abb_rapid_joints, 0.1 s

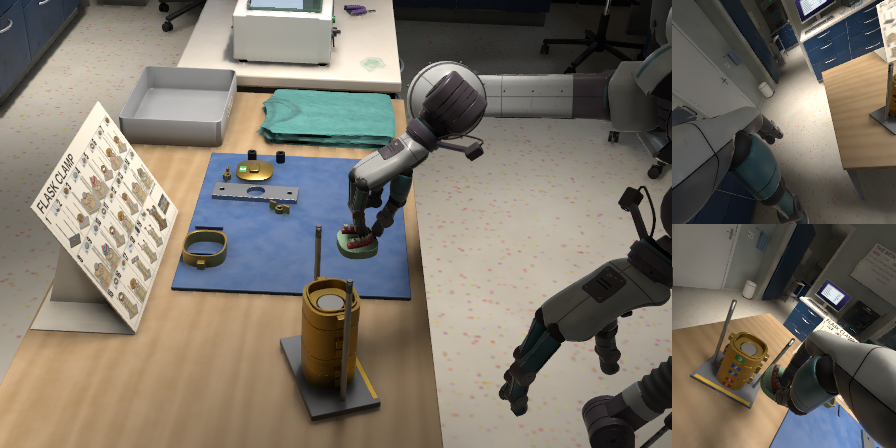R joints 100 32 -63 122 46 -93 59, 676 25 229, 11 3 -99, 95 29 11, 0, tips 22 47 153, 24 72 154, 9 56 79. L joints 83 111 -37 136 81 -73 58, 476 492 322, 1 0 -100, -92 -39 -1, 119, tips 22 14 152, 30 -130 154, 6 -130 154. Torso joints 434. Base. Camera 792 1243 1019, -4 -84 -54, -100 2 4
T_ROB_R: MoveAbsJ [99.6,32.3,-62.8,122.1,45.8,-92.6,59.3], vmax, fine, tool0;
T_ROB_R: g_MoveTo 0.0;
T_ROB_R: Set_thumb [21.7,47.2,152.9];
T_ROB_R: Set_index [24.5,72.3,154.4];
T_ROB_R: Set_middle [8.9,55.7,79.0];
T_ROB_L: MoveAbsJ [82.7,110.7,-37.4,135.8,81.2,-73.3,57.7], vmax, fine, tool0;
T_ROB_L: g_MoveTo 119.0;
T_ROB_L: Set_thumb [21.5,13.7,151.9];
T_ROB_L: Set_index [29.9,-129.6,153.6];
T_ROB_L: Set_middle [5.8,-130.1,154.5];
Set_torso [433.7];
Set_base [0.0,0.0,0.0];

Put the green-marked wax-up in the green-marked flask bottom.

T_ROB_R: MoveAbsJ [100.8,26.5,-64.1,118.5,44.6,-92.3,59.0], vmax, fine, tool0;
T_ROB_R: Set_thumb [23.4,59.3,148.4];
T_ROB_R: Set_index [26.3,60.5,150.3];
T_ROB_R: Set_middle [8.9,55.7,78.8];
T_ROB_L: MoveAbsJ [82.7,110.8,-37.7,135.8,81.1,-73.0,57.8], vmax, fine, tool0;
Set_torso [434.7];
Set_base [0.2,-0.1,0.0];
